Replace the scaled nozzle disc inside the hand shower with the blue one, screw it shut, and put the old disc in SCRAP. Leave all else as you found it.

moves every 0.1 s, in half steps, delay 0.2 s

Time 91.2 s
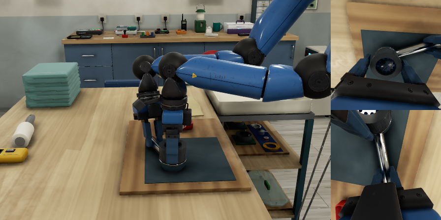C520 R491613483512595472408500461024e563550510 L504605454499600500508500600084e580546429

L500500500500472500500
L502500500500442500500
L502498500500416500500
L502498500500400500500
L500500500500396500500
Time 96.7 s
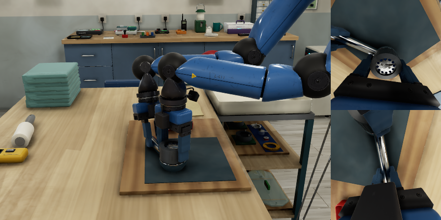C520 R491613483512595472408500461024e563549510 L504606454500600500554500416072e580546429

L502500500500606500500
L502500500500606500500
L500500500498606498500
L500500500500606498500
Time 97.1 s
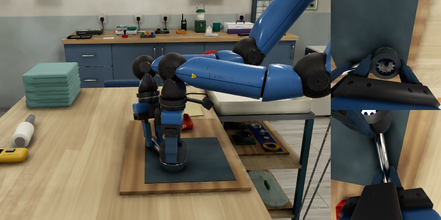C520 R491613483512595472408500461024e563550510 L504606454500600500477500403072e580546429

L500498500500608500500
L502498500500606500500
L502500500500606500500
L502500500500608500500
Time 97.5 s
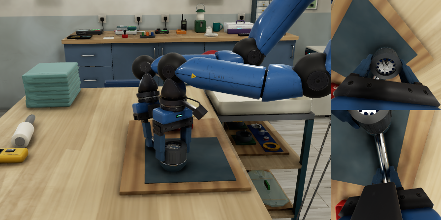C520 R491613483512595472408500461024e563549510 L504606454500600500413500451072e580546429

L502500500500606500500
L500500500500606500500
L500500500498606500500
L500498500498606500500
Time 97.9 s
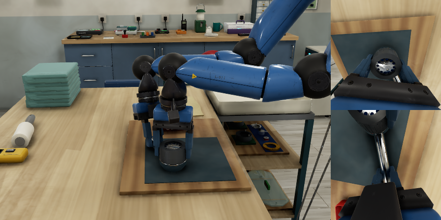C520 R491613483512595472408500461024e563550510 L504606454499600500408499539072e580546429

L500500500500606500500
L502500500500604498500
L502500500500592500500
L502498500500572500512
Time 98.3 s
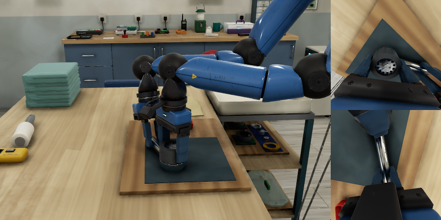C520 R491613483512595472408500461024e563550510 L504606454499600500456499590072e580546429

L500498500500540500500
hold
L500498500500502500500
hold
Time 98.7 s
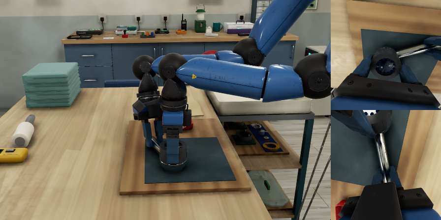C520 R491613483512595472408500461024e563550510 L504606454499600501508500600072e580546429

L502500500
L502500500500494500500
L500500500500472500500
L500500500500446500500
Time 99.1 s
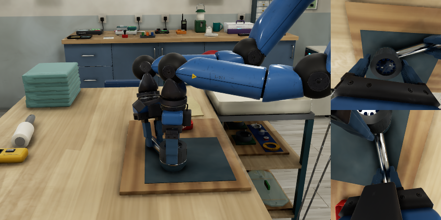C520 R491613484512595472408500461024e563550510 L504606454500600500508500600084e580546429

L500498500500424500500
L502498500500408500500
L502498500500402500500
L502500500500402500500
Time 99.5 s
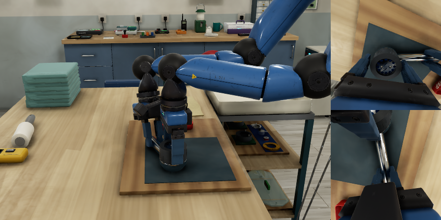C520 R491613483512595472408500460024e563550510 L504606454499600500471500596084e580546429

L500500500500402500500
L500500500500400498500
L500498500500400500500
L500498498500404500500
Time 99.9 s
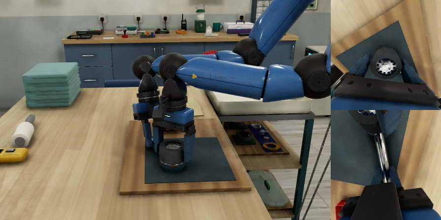C520 R491613483512595472408500461024e563550510 L504606454500600500409500542084e580546429

L502500498500416500500
L500500500500434500500
L502500500500462500500
hold
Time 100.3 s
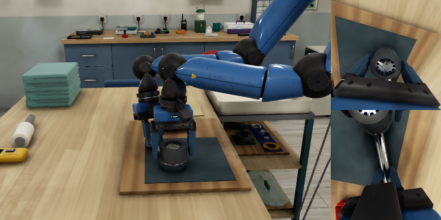C520 R491613483512595472408500461024e563550510 L504606453500600500403500475084e580546429

hold
L500498500500500500475
hold
hold
hold
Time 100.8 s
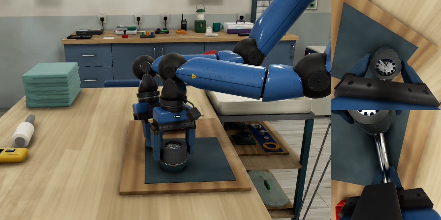C520 R491613483512595472408500461024e563550510 L504606453500600500407500464084e580546429

hold
hold
L500500500
hold
hold
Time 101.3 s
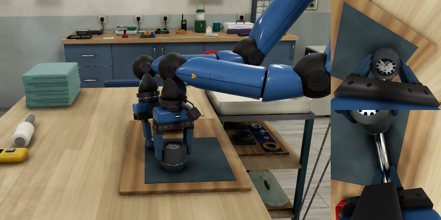C520 R491613483512595472408500461024e563550510 L504606453500600500406500465072e580546429

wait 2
L500500500500526500500
L500500500500556500500
L500500500500576500500
L500500500500588500500
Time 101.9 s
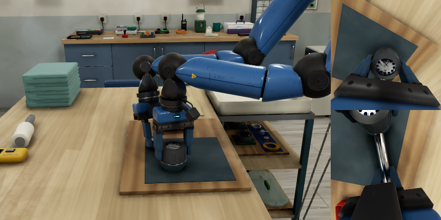C520 R491613483512595472408500461024e563550510 L504606453500600500402500478071e580546429

L500500500500594500500
L502500500500594500500
L502500500500582500500
L502500500500566500500
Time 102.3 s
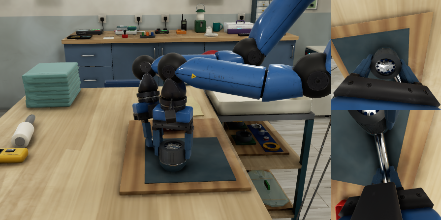C520 R491613483512595472408500461024e563550510 L504606453500600500407500535071e580546429

L502500500500550500500
L502500500500536500500
L502500500500532498500
L502500500500530498500
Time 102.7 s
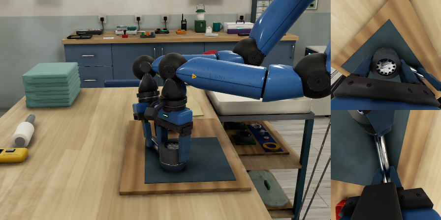C520 R491613483512595472408500461024e563550510 L504606453499600500439500579071e580546429

L502500500500522500500
L502500500500514500500
L502500500500512500500
L502500500500512498500
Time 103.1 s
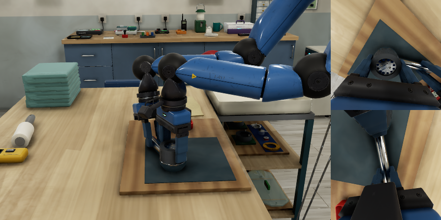C520 R491613483512595472408500461024e563550510 L504606454499600500453500588071e580546429

L502500500500512498500
L502500500500512500500
L502500500500512500500
L502500500500512500500
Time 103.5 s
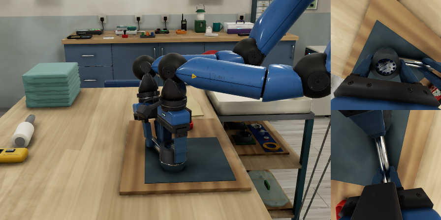C520 R491613483512595472408500461024e563550510 L504606454499600500460500592071e580546429

L502500500500512498500
L502500500500512498500
R500500500500500500500 L500500500500498500500
hold
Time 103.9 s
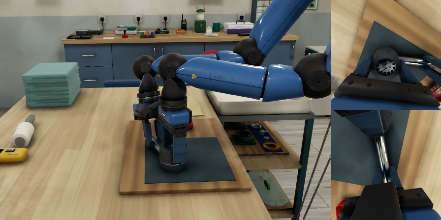C520 R491613483512595472408500461024e563550510 L504606453499600500467500594071e580546429

hold
hold
hold
L500500500500498500517
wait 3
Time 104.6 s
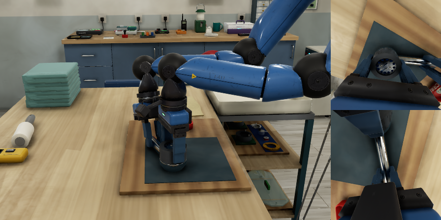C520 R491613483512595472408500461024e563550510 L504606454500600500466500594071e580546429

hold
L500498500
R500498500500500500536 L500496500
L500486500
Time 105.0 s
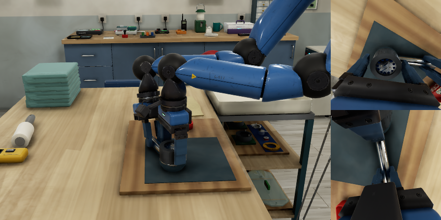C520 R491613483512595472408500461024e563550510 L504606453500600500465500594088e580546429

L500474500
L502464500
L502456498
L505456492
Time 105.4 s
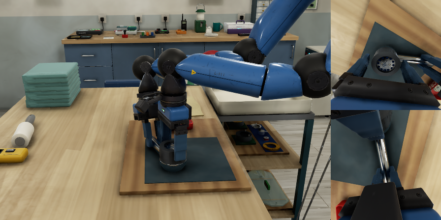C520 R491613483512595472408500461038e563550510 L504601453499600500465500594088e580546429

L509462481500500500503
R500490502 L517470461
R498480506 L524476442500500500505
R497470508 L526484440
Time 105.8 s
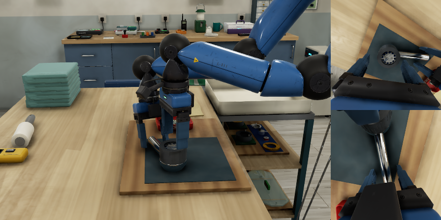C520 R491613484512595472408500461060e563550510 L505593450499600500465500594088e581547428

R497464510500500500503 L524486446
R497462510 L519488459500500498500
R497462510500500500518 L514492471
R493458519 L507496485
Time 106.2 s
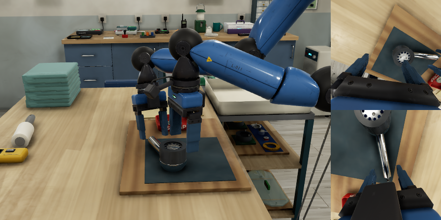C520 R490606486512595472408500461061e563550511 L510589438499600500465500594093e586551423

R490454529500500500511
R490458531
R492464527500500500506
R493470521
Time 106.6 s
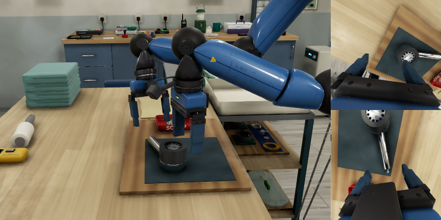C520 R488596491512595472408500461088e561548513 L512589435500600500465500594093e587552421

R495478514
R498490506
R500496502
hold
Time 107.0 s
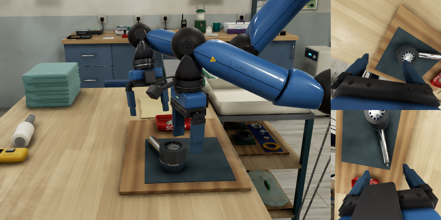C520 R487591494512595472408500461094e559547515 L512589435500600500465500594093e587552421

hold
hold
hold
hold
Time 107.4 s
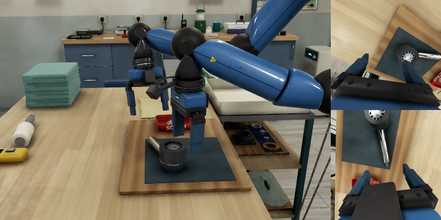C520 R487591495512595472408500461094e559547515 L512589435500600500465500594093e587552421

hold
hold
hold
hold
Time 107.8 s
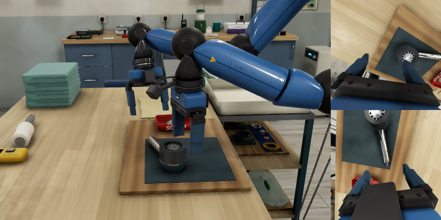C520 R487591495512595472408500461094e559547515 L512589435500600500465500594093e587552421

done
